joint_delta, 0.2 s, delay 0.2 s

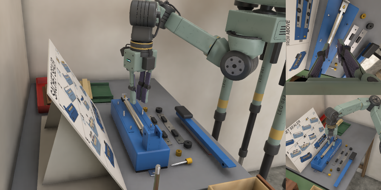R joints 65 110 -75 117 -66 93 133, 630 -15 878, 0 0 -100, -98 -20 0, 23. Torso joints 539. Base. Camera 986 619 1201, -47 -79 -40, -87 48 7

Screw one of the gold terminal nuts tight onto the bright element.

R405442542529477556111500 T501
